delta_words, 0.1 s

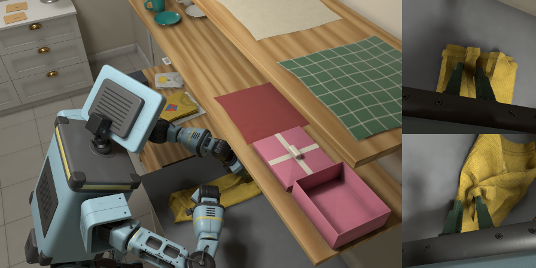R -27 1405 952, -14 94 32, -77 -31 57, 23. L 164 1416 1148, 50 87 5, 37 -16 -91, 22. Base. Camera 1449, -2 71 71, 100 2 0

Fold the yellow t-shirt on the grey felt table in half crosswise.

R right 3 up 32 near 7 tipaway 0 open 2 L left 8 up 35 near 3 tipaway 0 open 3 B500500500
